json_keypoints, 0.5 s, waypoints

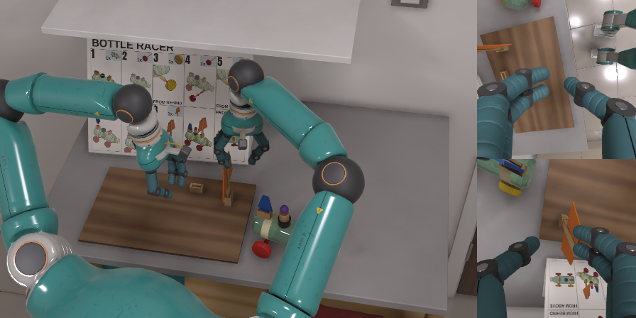R 530 27 187, -3 8 -100, -48 88 8, 37, tips 0 -28 145, 12 26 146, -12 27 147. L 353 95 245, 10 -18 -98, -99 0 -11, 16, tips 0 17 145, 12 -16 146, -12 -16 146. Camera -494 -503 1362, 62 32 -71, 43 -90 -3
{"right": {"points": [533.7, 17.5, 306.6, 544.1, 2.3, 184.7, 516.9, 52.3, 189.5], "thumb": [0.0, -27.8, 145.5], "index": [11.5, 26.2, 146.4], "middle": [-11.5, 26.5, 146.9]}, "left": {"points": [340.4, 116.4, 361.9, 335.1, 95.0, 242.6, 370.8, 94.9, 246.4], "thumb": [0.0, 17.2, 145.2], "index": [11.5, -15.9, 146.5], "middle": [-11.5, -15.9, 146.5]}}

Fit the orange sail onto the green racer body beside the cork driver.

{"right": {"points": [546.4, 57.7, 305.4, 551.6, 39.5, 183.5, 537.0, 94.5, 188.0], "thumb": [0.0, -27.2, 145.8], "index": [11.5, 26.9, 146.7], "middle": [-11.5, 26.9, 146.8]}, "left": {"points": [340.3, 116.4, 361.9, 334.6, 94.8, 242.6, 371.2, 94.7, 246.5], "thumb": [0.0, 17.1, 145.2], "index": [11.5, -16.4, 145.8], "middle": [-11.5, -16.2, 146.6]}}
